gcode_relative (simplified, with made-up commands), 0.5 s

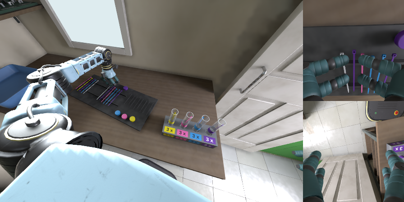R 327 -384 251, 0 0 -100, 0 100 0, 112, tips 19 -66 131, 19 66 131, -19 66 131, -19 -66 131. L 465 525 43, -15 1 -99, -5 -100 0, 13, tips 19 15 110, 19 -14 109, -19 -15 109, -19 15 109. Base. Head 26 53. Camera 119 33 565, 53 26 -80, 44 -90 0

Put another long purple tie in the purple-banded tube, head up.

T2 G91 G1 X-4.4 Y-0.4 Z-20.7 A0.0 B0.0 C0.2 S13.2
